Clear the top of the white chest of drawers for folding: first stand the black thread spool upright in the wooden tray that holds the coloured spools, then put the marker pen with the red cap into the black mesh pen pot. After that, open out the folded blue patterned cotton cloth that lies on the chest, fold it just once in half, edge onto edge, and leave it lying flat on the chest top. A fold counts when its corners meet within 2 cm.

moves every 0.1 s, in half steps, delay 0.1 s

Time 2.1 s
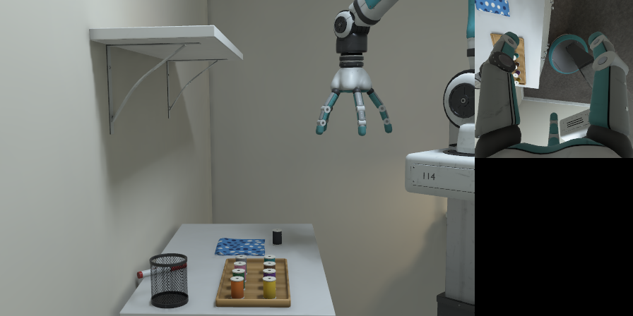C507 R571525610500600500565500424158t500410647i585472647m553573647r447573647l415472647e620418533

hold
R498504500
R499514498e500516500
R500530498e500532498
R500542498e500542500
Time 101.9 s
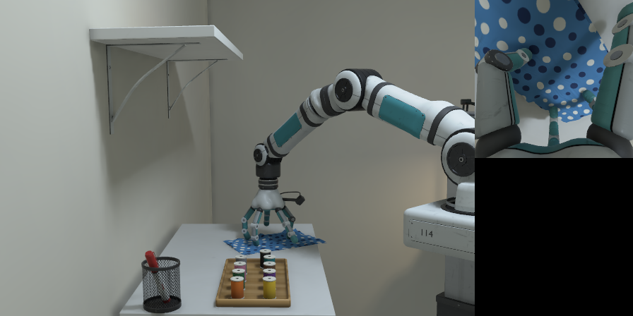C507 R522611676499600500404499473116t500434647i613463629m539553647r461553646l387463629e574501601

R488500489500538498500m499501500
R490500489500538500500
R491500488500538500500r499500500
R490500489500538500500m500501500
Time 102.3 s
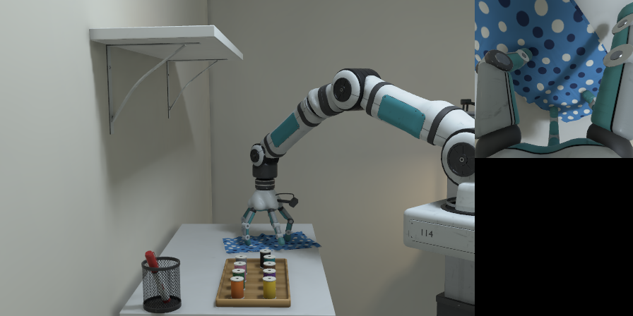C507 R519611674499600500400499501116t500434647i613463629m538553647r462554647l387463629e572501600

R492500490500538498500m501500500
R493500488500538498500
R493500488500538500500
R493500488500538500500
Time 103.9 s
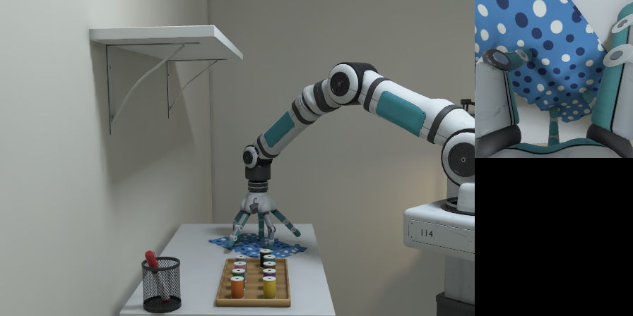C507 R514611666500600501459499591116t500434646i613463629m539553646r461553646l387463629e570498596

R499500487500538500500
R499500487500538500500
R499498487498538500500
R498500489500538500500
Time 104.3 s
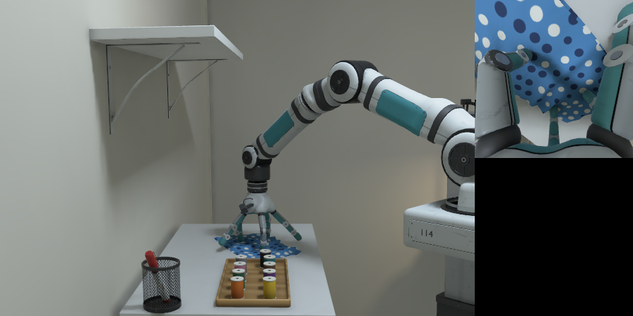C507 R514611664500600500486500599116t500434647i613463629m539554646r462553646l387463629e569497595

R500500490500534500500
R502500492500528500500
R501498494500518500500
R501498496500508500500
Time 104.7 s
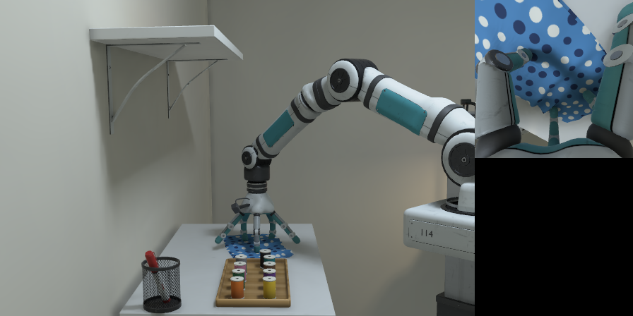C507 R513611662500600500509500600116t500434647i613463629m539554646r462553646l387463629e569496595

R500496498t500500499
R500488498m499500500
R500480498
R500470498r500501500
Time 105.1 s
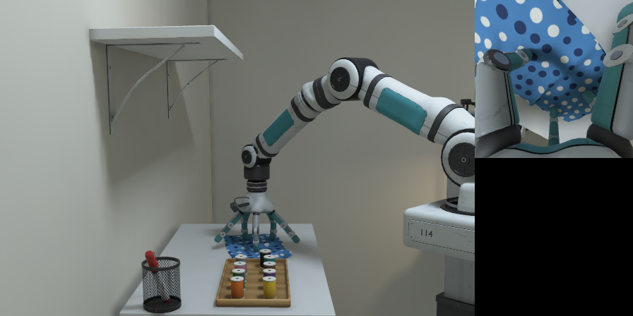C507 R513610662500600500511500599116t500434646i613463629m539554646r462553646l387463629e569495594

R500468498m500499500
hold
R500494498
hold
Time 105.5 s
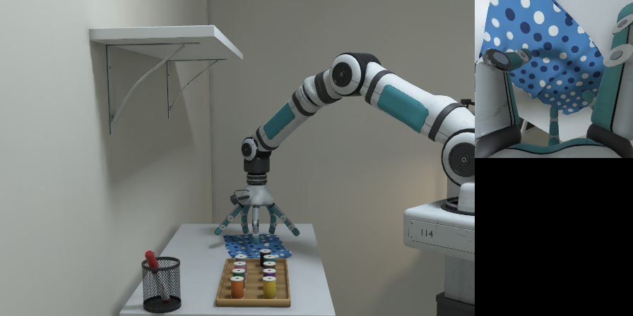C507 R513605662500600500511500599116t500434646i613463629m539553646r462553646l387463629e570492593

hold
R500508498
R500520498
R500524498
R500520498
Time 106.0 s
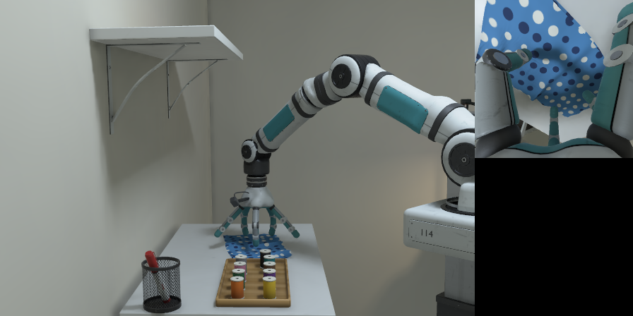C507 R513607662500600500511500599116t500434646i613463629m539553646r462553646l387463629e570494594

R500514498
R500510498t500499500m501501500r499501500
R495504497500504500500
R487500495500508500500
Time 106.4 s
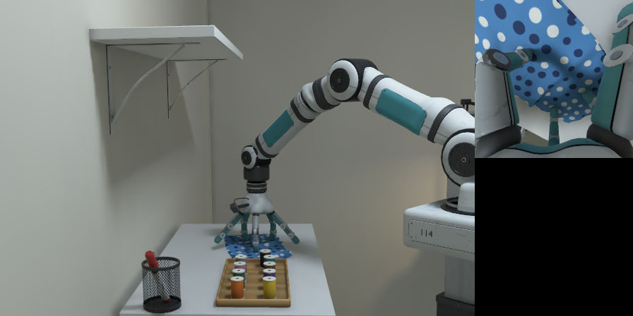C507 R513611662500600500511500599116t500434646i613463629m539553646r462554646l387463629e569496595

R477500495500510500500
R468500495500512500500
R464500494498514500500
R466500494498516500500
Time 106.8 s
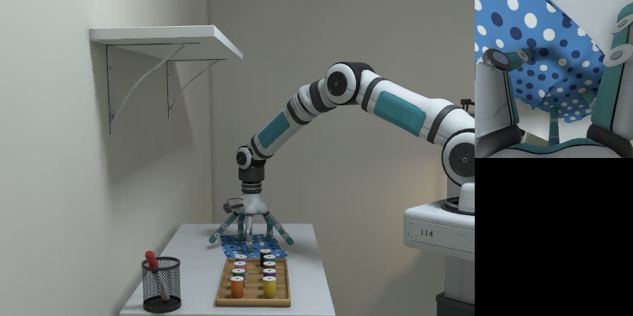C507 R508611661500600501518499598118t500433646i613463629m539554646r461555646l387463629e567498594

R467500492500516502500t500500501
R469500493500514502500
R473500494500512500500m501500501
R481500495500508500500
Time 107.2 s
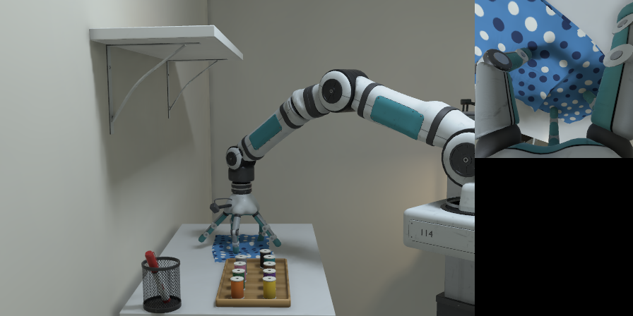C507 R501611660500600500529500596119t500433647i613463629m539554646r460555646l387463629e564502594

R491500496500504500500r500499501
R499498498r500499500
R500492498m501499500
R500486498
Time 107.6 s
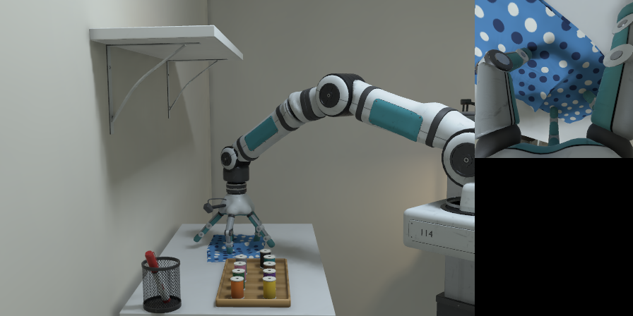C507 R499611660500600501533499594119t500433647i613463629m539555647r460555647l387463629e562504593

hold
Rm499500500
R502498499
hold
hold
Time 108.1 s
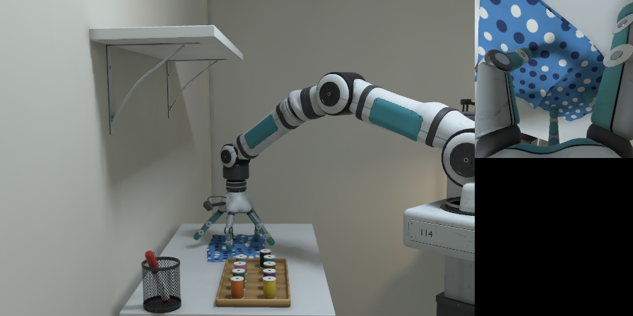C507 R498610660500600500533500594118t500433647i613463629m540554647r461554646l387463629e562503593

hold
R499492498500506500500t500503499m499498499r502497500
R497486497500514500500t500507499m497495499r505494500
R494486499500522500500t500510500m495493500r506492500
R492488500500526500500t500510500m494491500r507490500
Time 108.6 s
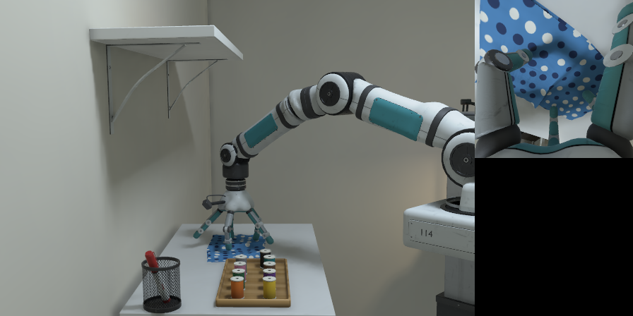C507 R498609660500600500536500593115t500435647i613463629m539553647r461553646l387463629e562503593

R490490500500528500500m493491500r507490500
R490488500500530502500t500504500m493490500r507490500
R492492498500530502500t500506500m493490500r507490500
R492496500500530500500t500508500m493490500r507491500
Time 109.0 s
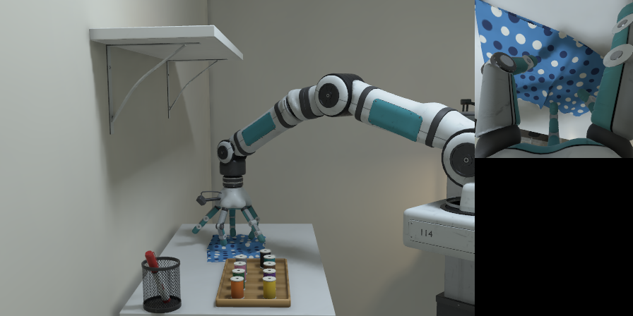C507 R496607660500600500556500583089t500446646i613463629m531543646r470541646l387463629e562504593

R490498500500530500500t500511500m493490500r507491500
R490498500500530500500t500511500m493491500r507491500
R492498498500528500500t500512500m493491500r507491500
R492498498502528500500t500511500m493491500r504495500
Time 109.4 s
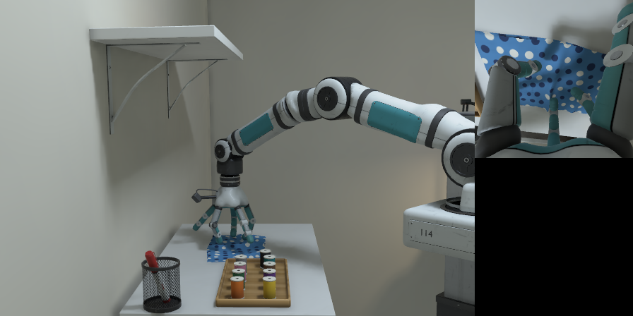C507 R494606661500600499573500568064t500456647i613463629m523532647r478530647l387463629e561506593

R490498500502530500500t500511500m497496500r503496500
R490498500500530500500t500505500m497496500r502497500
R492500500500530500500t500505500
R492498500500528500500t500502499m498497499r501498499l501500501
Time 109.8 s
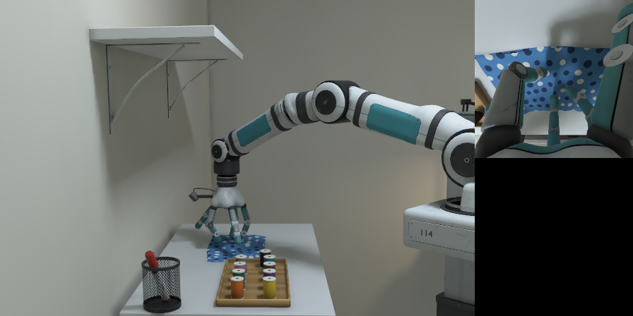C507 R491606661500600500586500551045t500469647i613463629m518525647r482524647l387463629e560509593

R490498498500528500500t500507498i497501503m496494498r503495498l504501504
R490498498500530500500t500501500i500501500m500499500r500499500l501500500
R492498498500530500500t500504499i499501501m498497499r502497499l501500501
R492498500500530500500t500498501i501500499m502502501r499502501l498500498
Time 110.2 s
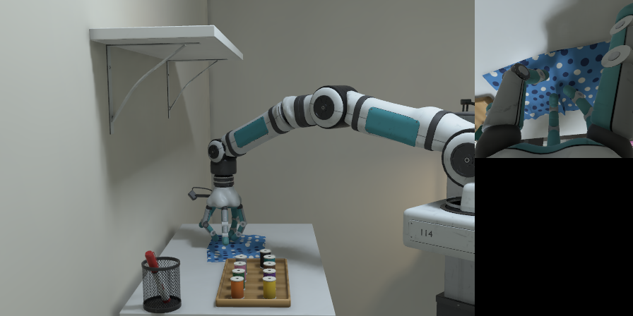C507 R489606661500600500594500534037t500473645i612463630m515521646r484521646l388464630e559512593

R490498500500528500500i503498497m501502501l496499496
R490498498502528500500i504498496l497499497
R490498498502530500500i503499497l497499497
R492496498500528500500i501500499
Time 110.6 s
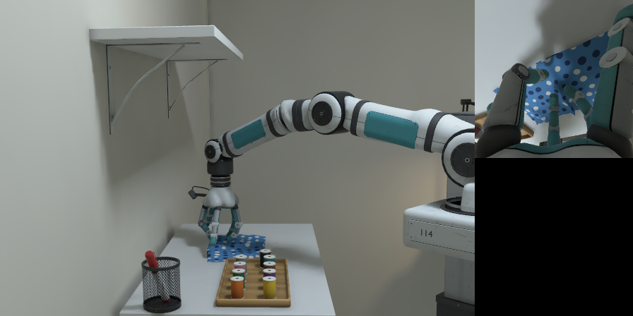C507 R487606661500600500600500510039t500472646i612463630m516522647r484522646l389464631e558514593

R494498499500522500500
R496498501500516500500
R498498500500510500500i502499498
hold
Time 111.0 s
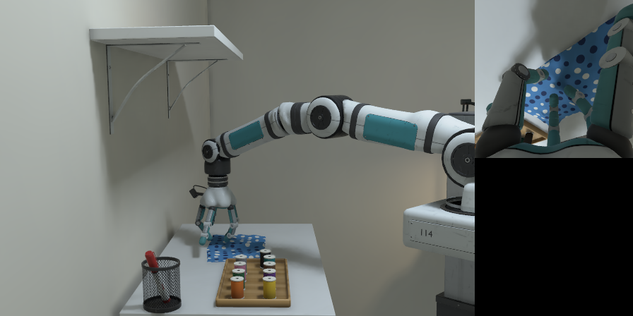C507 R485606661500600500600500492039t500472646i611464631m516522647r484523646l388464630e557517593

hold
Ri501500499
R502500500
R502504511501498502500
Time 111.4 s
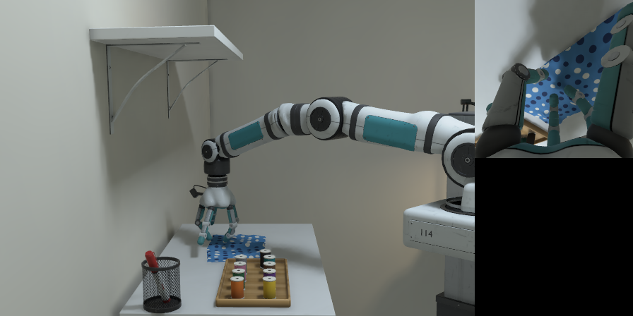C507 R485606661500600500600500490039t500472646i613463629m516522647r484523646l388464630e557518593

R503508521501496504500
R502512525
R501516523
R502516511
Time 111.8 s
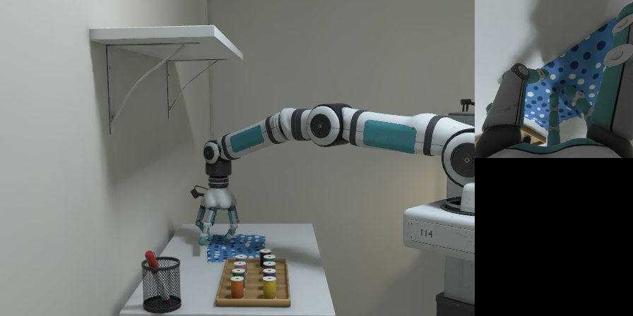C507 R485608666498600500600502492039t500472646i613463629m516522647r484523646l388464630e557524595

R501510502
R500504498
R503504497
hold
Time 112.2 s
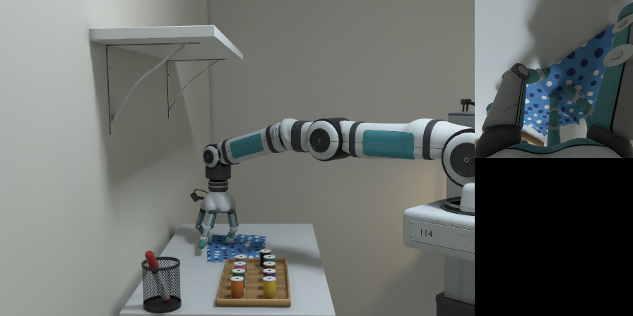C507 R485611667499600500600501492039t500472646i613463629m516522647r484523646l388464630e557531596

hold
hold
hold
R503498497499500498500t500501500m500499500r501499500l499499499
Rt500502499i499500501m499498499l499500499
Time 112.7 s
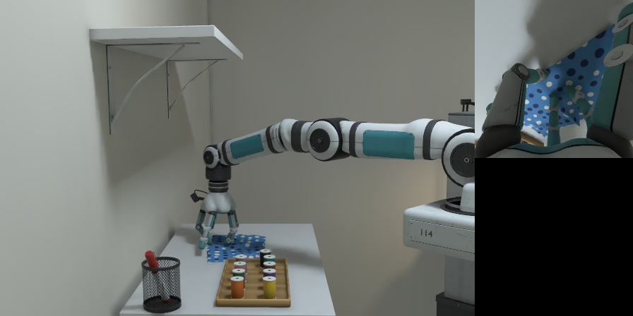C507 R485611667499600500600501492039t500472646i613463629m516522647r484523646l388464630e557531596

Rt500506498i496501504m496495498r503496498l501500501
R505498497t500502500i499500500m499499500r501498500l499500499
R507498496m499499500r501499500l500500499
Rt500503499i499500501m498497499r502496499l501500501
